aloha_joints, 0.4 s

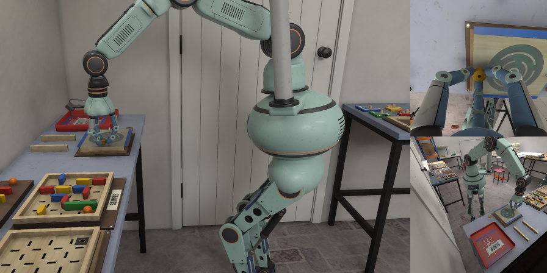R joints -40 54 74 -8 46 130, 444 398 49, 0 -1 -100, 9 -100 1, 21, tips 0 -17 146, 16 11 147, -16 9 147. Torso joints 268. Base. Camera -327 1221 457, 41 -85 -34, -90 -44 2
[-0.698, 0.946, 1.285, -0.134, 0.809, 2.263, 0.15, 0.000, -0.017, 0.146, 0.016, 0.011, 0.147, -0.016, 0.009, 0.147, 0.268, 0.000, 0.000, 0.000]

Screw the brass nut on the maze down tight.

[-0.698, 0.946, 1.282, -0.134, 0.807, 2.909, 0.20, 0.000, -0.023, 0.146, 0.020, 0.014, 0.147, -0.021, 0.011, 0.147, 0.268, 0.000, 0.000, 0.000]
